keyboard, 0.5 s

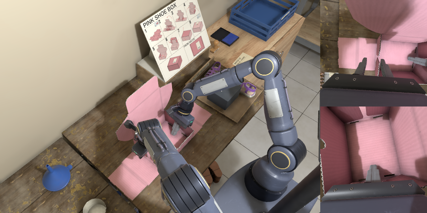R 67 1106 662, -27 91 -30, -69 4 73, 0. L -58 1013 520, -11 98 16, 66 -5 75, 40. Base. Camera 1124, 0 81 59, 100 0 0

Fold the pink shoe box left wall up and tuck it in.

R> a1 L> a90 f36 s91 k10 q1 l2 x40
